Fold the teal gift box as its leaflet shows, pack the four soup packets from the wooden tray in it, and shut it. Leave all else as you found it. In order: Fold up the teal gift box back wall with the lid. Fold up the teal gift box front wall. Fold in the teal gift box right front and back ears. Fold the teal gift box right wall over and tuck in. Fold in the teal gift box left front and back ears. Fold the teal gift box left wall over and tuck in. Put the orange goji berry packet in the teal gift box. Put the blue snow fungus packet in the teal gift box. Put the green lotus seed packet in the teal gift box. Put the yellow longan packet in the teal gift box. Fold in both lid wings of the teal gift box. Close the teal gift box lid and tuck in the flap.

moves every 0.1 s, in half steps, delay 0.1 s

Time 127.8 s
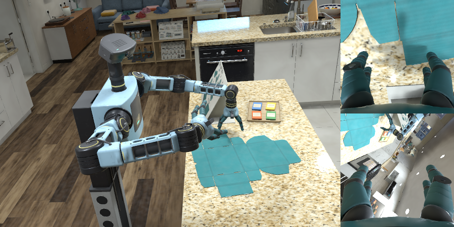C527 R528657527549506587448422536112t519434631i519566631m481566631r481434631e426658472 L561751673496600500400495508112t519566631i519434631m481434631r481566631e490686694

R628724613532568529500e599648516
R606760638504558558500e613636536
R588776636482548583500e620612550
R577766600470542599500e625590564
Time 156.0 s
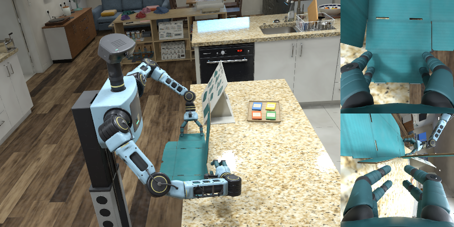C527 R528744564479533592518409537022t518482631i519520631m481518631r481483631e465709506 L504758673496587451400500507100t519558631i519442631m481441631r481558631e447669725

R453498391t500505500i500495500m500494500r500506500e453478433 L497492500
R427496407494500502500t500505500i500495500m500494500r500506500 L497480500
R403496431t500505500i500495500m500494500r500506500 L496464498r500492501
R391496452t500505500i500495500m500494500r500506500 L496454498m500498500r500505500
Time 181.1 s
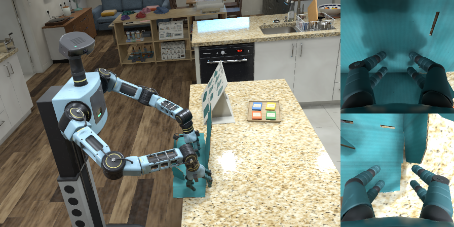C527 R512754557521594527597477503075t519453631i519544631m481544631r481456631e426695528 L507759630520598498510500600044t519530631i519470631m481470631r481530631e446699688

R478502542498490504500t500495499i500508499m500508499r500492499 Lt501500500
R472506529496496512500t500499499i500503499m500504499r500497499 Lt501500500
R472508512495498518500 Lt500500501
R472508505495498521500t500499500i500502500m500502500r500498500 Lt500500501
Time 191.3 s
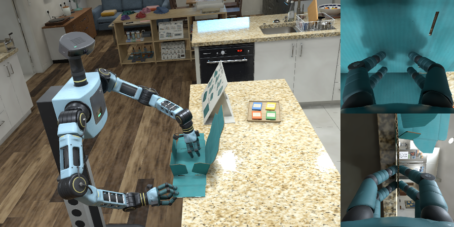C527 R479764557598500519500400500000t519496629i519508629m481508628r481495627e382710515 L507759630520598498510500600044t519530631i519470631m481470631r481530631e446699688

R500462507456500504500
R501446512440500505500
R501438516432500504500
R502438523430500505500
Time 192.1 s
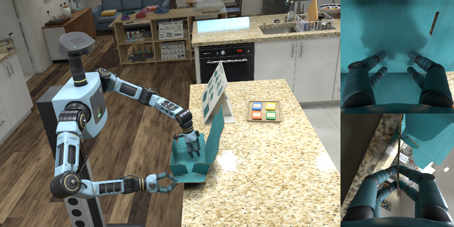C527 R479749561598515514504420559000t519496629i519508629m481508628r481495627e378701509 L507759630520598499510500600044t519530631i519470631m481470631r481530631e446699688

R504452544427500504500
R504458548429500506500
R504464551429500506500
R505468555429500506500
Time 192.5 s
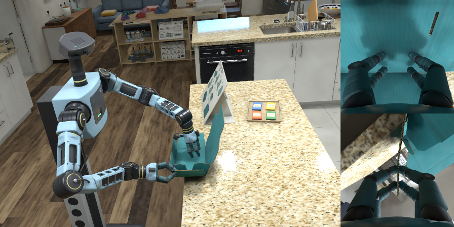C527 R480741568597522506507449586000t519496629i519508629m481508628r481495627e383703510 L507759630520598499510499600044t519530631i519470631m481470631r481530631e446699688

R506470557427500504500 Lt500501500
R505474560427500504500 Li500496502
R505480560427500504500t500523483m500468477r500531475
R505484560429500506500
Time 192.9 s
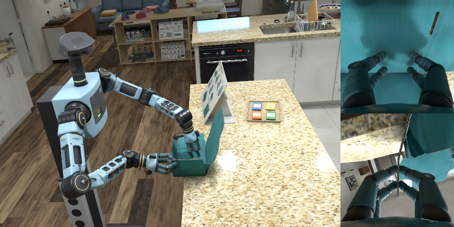C527 R481736576597525496507488599000t519496629i519508629m481507628r481495627e389710517 L507759630520598498510500600044t519530631i519470631m481470631r481530631e446699688

R503492554429500506500
R503506525431500507500e535522536 Lt500500501
R500522490435500504500e520502511
R498540465437500505500e509492496
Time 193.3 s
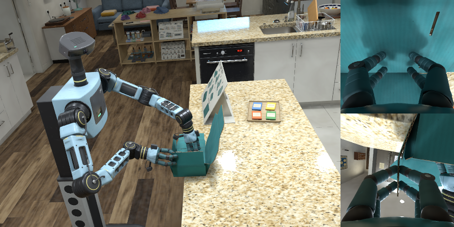C527 R481736583596525486507527596000t519496629i519509629m481507628r481495627e394715523 L507759630520598498510500600044t518530631i519470631m481470631r481530631e446699688

R497552458440500505500
R498544470457500505500
R503536476473502504500i500464472m500467473
hold
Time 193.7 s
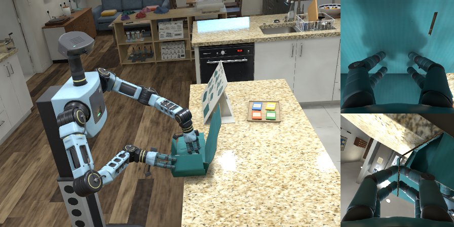C527 R479739579596522480505552585000t519497628i519510630m481507628r481495627e394713522 L507758631521598497509501600044t518528631i519468632m481470631r481530631e446699688

Li500499500
Rt499523485i500465474m500467474 Lt501501500
hold
hold
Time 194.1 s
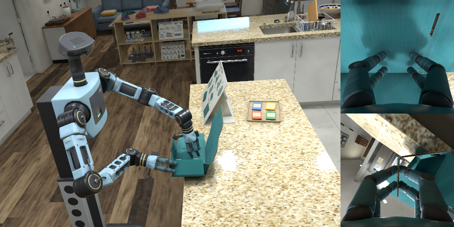C527 R480742577595522478506556583000t519496628i519508629m481507628r481495627e395714522 L507759630520598498510500600045t519531631i519470631m481470631r481530631e446699688

hold
hold
Lt500499500
Lt500499501
hold
Li500497502
hold
Li500498502
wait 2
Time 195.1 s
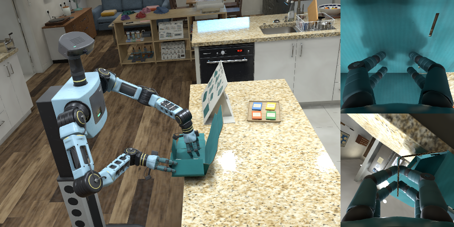C527 R480742577595522478506556583000t519496628i519508629m481507628r481495627e395714523 L507759630520598498510500600045t519531631i519470631m481470631r481530631e446699688

R503506500 L501522504 B501500500
R497506502 L495522503 B504500500
R490506502 L488522504 B507500500
R487506502 L483522504 B510500500
R487506502t500523485i500466475r500532475 L483522504t500498500 B510500500
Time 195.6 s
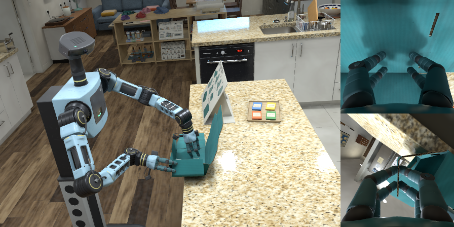C527 R480742577595522478506556582000t519496628i519508629m481507628r481495627e396714522 L507759630520598498510500600045t519531631i519470631m481470631r481530631e448700690

R491504501 L489522505i500497501 B508500500
R496504501
L501522504
hold
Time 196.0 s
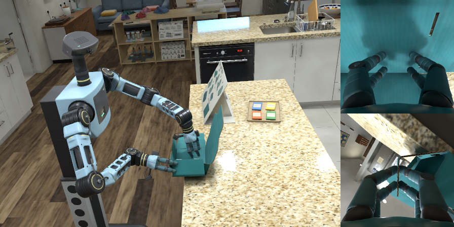C527 R480742577595522478506556582000t519496628i519508629m481507628r481495627e397714521 L507759630520598498510500600045t519531631i519470631m481470631r481530631e449700691

L502522503t499498501
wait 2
R503500500500500500500 L501476504497492502500t499503500i500493500m500496500r500504500
L500448510493484505500i500492500
L491416519489466508500t500504500
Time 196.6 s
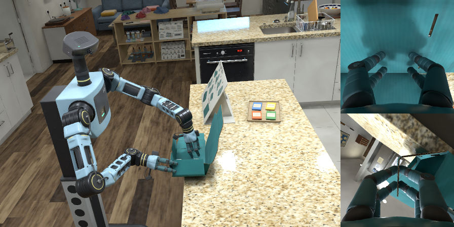C527 R481742576595522478506556582000t519496628i519509629m481507628r481495627e397714521 L507756630519598498506501600051t518532631i519465632m481468631r481532631e449700692

L478400528484450511500i500499500
L468392537477432516500i500502500
L468394549472422520500
L479404564467416519500
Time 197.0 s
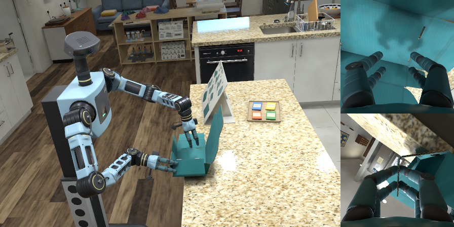C527 R481742577595522478506556582000t519496628i519509629m481507628r481495627e397714521 L503740635514599492473512596053t518534631i519464631m481467631r481534631e449698699

L493416578464414515500
Rt500523484m500466473r500532473 L508426592461414510500
L517434601459414507500
L527444601457416508500
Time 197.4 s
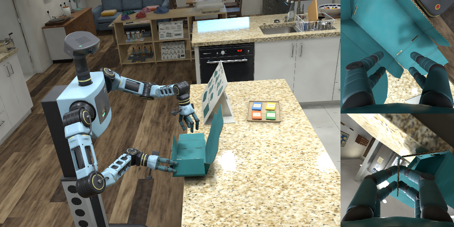C527 R481742577595522478506556583000t519496628i519509629m481507628r481495627e397713521 L504727648515596477432527568053t518534631i519465631m481467631r481534631e443699711

L537454594456418514500
L549470578455422527500
L561484560454428535500
Ri499466476 L572496540452434546500
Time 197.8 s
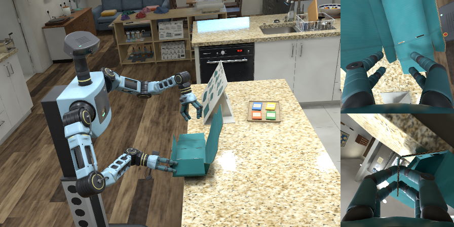C527 R481742577595522478506556582000t519496628i519509629m481507628r481495627e397713521 L511721661517590460407528524053t518534631i519465631m481467631r481534631e439700717

L578504528450440550500
L584510522449442553500
L584512519449442553500
L580516513451446552500
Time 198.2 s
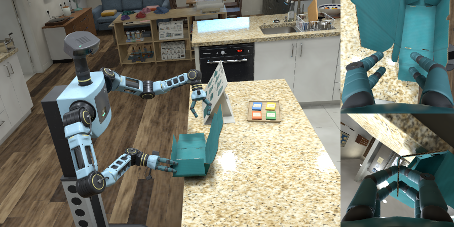C527 R481742577595522478506556582000t519496628i519509629m481507628r481495627e397714521 L525722665508580440401500487053t518534631i519465631m481467631r481534631e446696709

L570520502456450545500
L553524478466462536500
L534526451480474524500
L517518430491486511500
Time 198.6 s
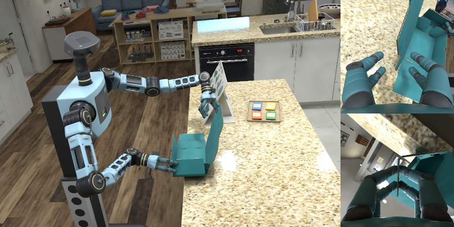C527 R481742577595522478506556582000t519496628i519509629m481507628r481495627e397714521 L535725663506566425409472468053t518534631i519465631m481467631r481534631e454687699

L501510421
L483500431502504496500
L469494449506514491500t500494499i500506499m500506500r500494500
L453488472510526486500t500488499i500512499m500512500r500488500
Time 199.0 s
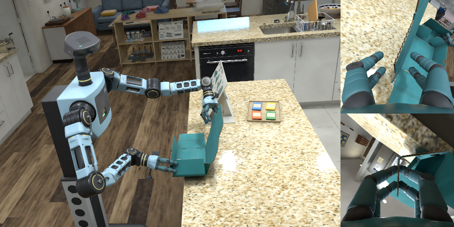C527 R481742577595522478506556583000t519496628i519509629m481507628r481495627e397714521 L534726652506567426410472467051t518533631i519466631m481467631r481533631e453691696

L443486491513534481500t500488500i500512500m500512500r500488500
L449488504522544475500t500499500i500505500m500504500r500496500
L461492510525546473500t500493498i500511497m500511497r500489497
L477496509519536479500t500483494i500525490m500525490r500475490
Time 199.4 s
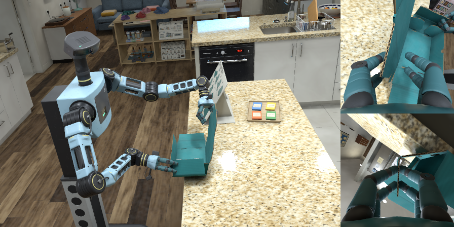C527 R481742577595522478506556582000t519496628i519509629m481507628r481495627e397713521 L526725651500574432402487485031t518524631i519476631m481477631r481523631e451695699

Ri499467477 L487498506511522488500t500472488i500538480m500539479r500462480
Lt500474487i500537477m500537476r500464477
L497498502t500484491i500523485m500527482r500475483
R498500501 Li500521486
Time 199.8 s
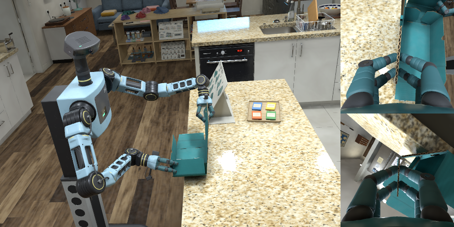C527 R481742577595521479506556583000t519497628i519509629m481507628r481495627e397714521 L525725652498577436400493494000t518509626i519496624m481494625r481506625e451695699

Li500521486r500474483
hold
L498502501
hold
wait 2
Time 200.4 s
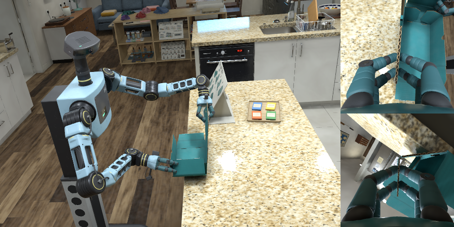C527 R481742577595521478506556583000t519497628i519509629m481507628r481495627e397714521 L525725652498577436400493494000t518509626i519495624m481494626r481506625e451694699

R496502488530500498500
R493502476563500495500
R492504464589502494500
R491506460597502493500
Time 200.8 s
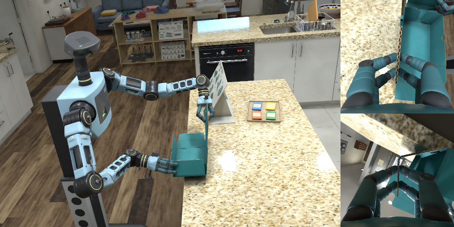C527 R480743574596525484507533594000t519496628i519509629m481507628r481495627e394710517 L525725652498577436400493494000t518509626i519496624m481493626r481506625e451694699

R493508459602502492500
R494510460597500493500t500518489i499474485m500472481r500526481
R495508472570500495500t500506497i500491496m500490495r500510495
Rt500499500i500501500m500501500r500499500
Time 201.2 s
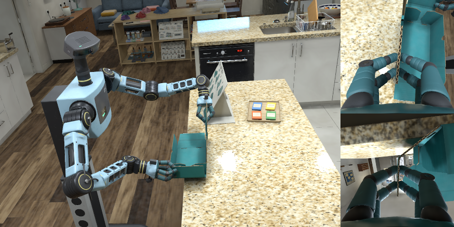C527 R480744568597526498508480598000t519496628i519509630m481508629r481495627e387702510 L525725652498577436400493494000t518509626i519496624m481493626r481506625e451694699

Rt500497500i500503500m500503500r500497500
Rt500495500i500505500m500504500r500495500
Rt500483501i500514500m500515501r500484502 Lt500485493i500522485m500526481r500474482
Rt500482502i500513501m500515502r500483503
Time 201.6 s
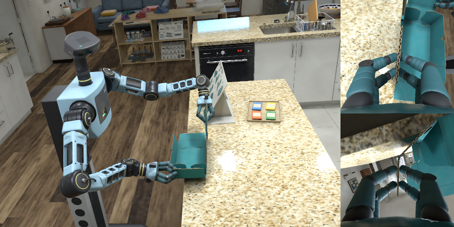C527 R480745567597526499508474596010t519489629i519515630m481513629r481489628e387702509 L525725652498577436400493494000t518509626i519496624m481493626r481506625e451694699

Rt500487502i500509501m500510502r500488503
Rm500504501
Rr500498501
R493498500m500501500
R472498502502500499500e497490492
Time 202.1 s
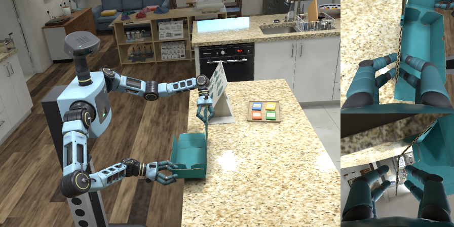C527 R480745567597526499508475596031t519476631i519524631m481523631r481477631e387702509 L525725652498577436400493494000t518509626i519495624m481493626r481506625e451694699

R450498501500500500500
R437498490496500501500
R440496474488500504500
R455496446477500506500
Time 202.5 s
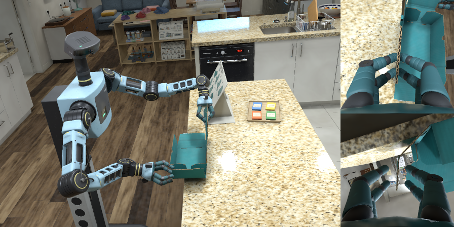C527 R472744566597526499508475597031t519476631i519524631m481524631r481476631e384697506 L525725652498577436400493494000t518509626i519495624m481493626r481506625e451694699

R472494422469498512500t499494500i500507500m500506500r500493500
R489496408468496520500t499482500i500518500m500518500r500481500
R501496407473494531500t500479500i500521500m500521500r500479500
R510500417484492543500t500484500
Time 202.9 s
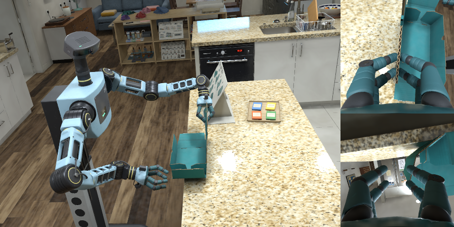C527 R468744554594533496507492599051t518466631i519533631m481533631r481467632e383683500 L525725652498577436400493494000t518509626i519495624m481493626r481506625e451694699

R515502431495492555500
R518504441505492563500
R518504449510492566500t500495500i500506500m500506500r500494500
R524504454513492567500t500484500i500517500m500517500r500483500
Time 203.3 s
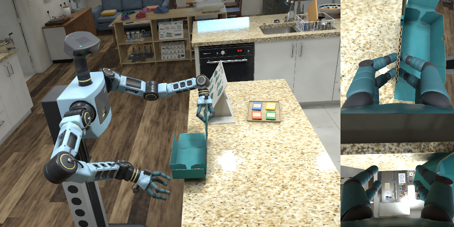C527 R470746542580560498504497600075t518454631i519545631m481545631r481455631e383668497 L525725652498577436400493494000t518509626i519495624m481493626r481506626e451694699

R532504458513494567500t500480500i500520500m500520500r500480500
R544504465513496567500t500485500
R548508471513496567500
R553512478514496568500
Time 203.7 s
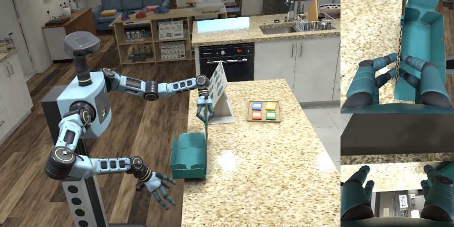C527 R476748534553584503505493600112t518435631i519564631m481565631r481436632e387672498 L525725652498577436400493494000t518509626i519495624m481493626r481506626e451695699

R553514482515496570500
R556514483513496571500
R552514483511496568500
R536508492507496549500
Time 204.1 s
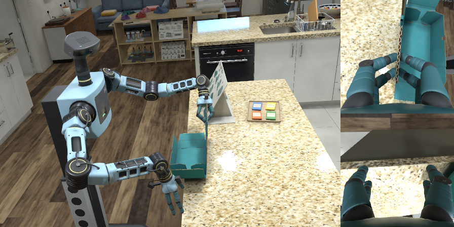C527 R485750530518598512507487599112t518434631i519566631m481566631r481434631e404689505 L525725652498577436400493494000t518509626i519495624m481493626r481506626e451695699

R516504499
hold
hold
hold
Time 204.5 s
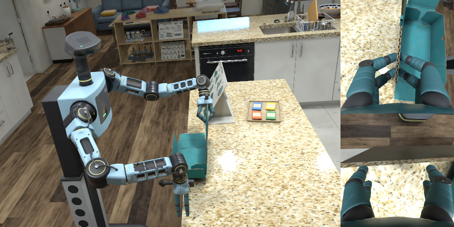C527 R488751529501599515508485599112t518434631i519566631m481566631r481434631e411691510 L525725652498577436400493494000t518509626i519495624m481493626r481506626e451695699

R498500501498500501500
hold
hold
hold
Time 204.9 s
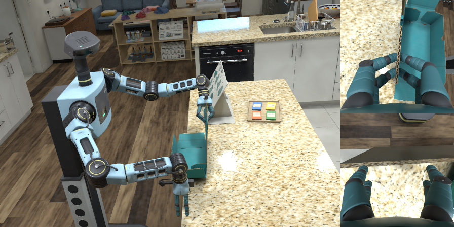C527 R488751529501599514508486599112t518434631i519566631m481566631r481434631e412691510 L525725652498577436400493494000t518509626i519495624m481493626r481506626e451695699

hold
hold
hold
hold
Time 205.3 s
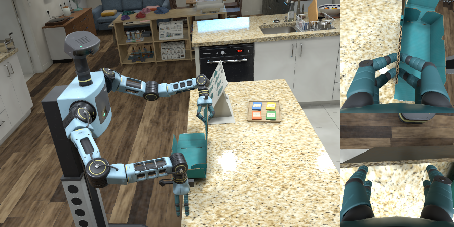C527 R488751529501599514508486599112t518434631i519566631m481566631r481434631e412691510 L525725652498577436400493494000t518509626i519495624m481493626r481506626e451695699

hold
hold
L496498501
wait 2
R502498513504500499500t500503501i500496502m500496502r500504502
R508498526507500500500t500510503i500485504m500485504r500514504
R512498535510500498500t500504501i500495502m500495502r500504502
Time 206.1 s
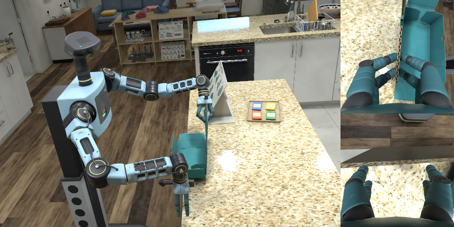C527 R489751530501599516508484598109t518437632i519562633m481562633r481438633e412692510 L525725652498577436400493494000t518509626i519495624m481493626r481506626e451695699

R515498539512500499500t500511503i500482504m500482504r500518504
R515500539512500499500t500499498i500503497m500503497r500497497
R514500541512500499500t500499498r500501497
R514500541510500498500t500497497i500507496m500507496r500493496
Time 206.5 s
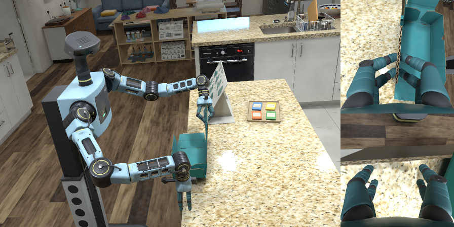C527 R491752537501598522508478597098t518442632i519556633m481556633r481444633e415693513 L525725652498577436400493494000t518509626i519495624m481493626r481506626e451695699

R514498541510500498500t500501499i500501498m500501498r500498498
R513498540512500499500t500503499i500497499m500497499r500502498
R512496538513500498500t500504500i500496500m500496500r500503500
R509494538513500498500t500504500i500495500m500495500r500504500
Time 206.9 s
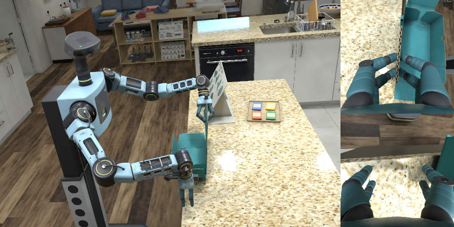C527 R494752543501596528507472596096t518444631i519556631m481556631r481444631e417695515 L525725652498577436400493494000t518509626i519495624m481493626r481506626e451695699

R505494535513500498500t500505500i500495500m500495500r500505500
R501492536513500498500t500505500i500495500m500495500
R500492534513500498500t500505500i500495500m500495500r500504500
R500492534512500499500t500505500i500495500m500495500r500504500
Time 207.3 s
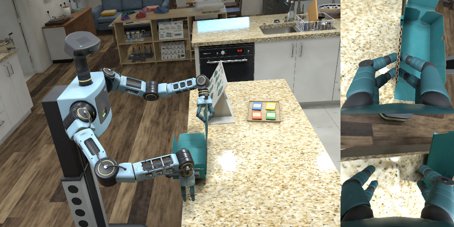C527 R495751549503594535507465593085t518449631i519551631m481551631r481449631e418696516 L525725652498577436400493494000t518509626i519495624m481493626r481506626e451695699

R500492534512500499500t500505500i500495500m500495500r500505500
R500490534513500498500t500505500i500495500m500495500
R500490534514500500500t500505497i500495498m500495499r500505500e507502507
R500490542516500499500t500505495i500495496m500495497r500505498
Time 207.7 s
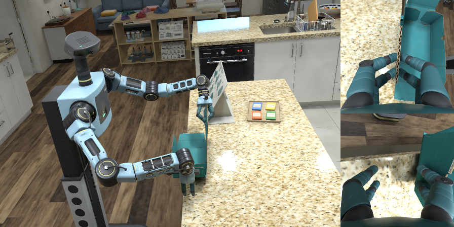C527 R495749555503591542507458591073t518456631i519545631m481545631r481454631e418697517 L525725652498577436400493494000t518509626i519495624m481493626r481506626e451695699

R501490550519500499500t500505491i500494491m500495493r500505496
R502488562520500498500t500505491i500495491m500495491r500505492
R504486568523500498500t500505493i500495492m500496491r500505491
R504486575523500498500t500503496i500497494m500497493r500505491
